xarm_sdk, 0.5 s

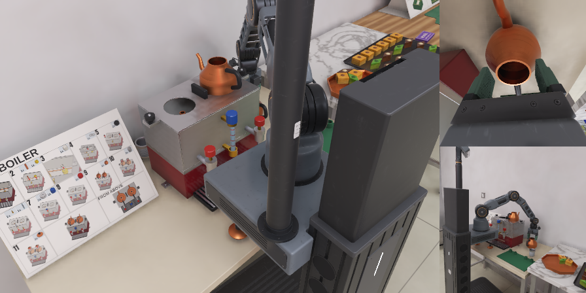R 522 -249 834, 0 0 -100, 9 -100 0, 76. Base. Camera -422 564 1604, 63 -45 -63, -61 -79 -5
arm.set_servo_cartesian([521.6, -248.6, 834.3, 179.9, 0.2, 5.1])
arm.set_gripper_position(689)
base.move(0.0, 0.0, 0.0)

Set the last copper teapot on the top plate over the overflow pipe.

arm.set_servo_cartesian([521.8, -248.8, 835.1, 179.9, 0.2, 5.1])
arm.set_gripper_position(461)
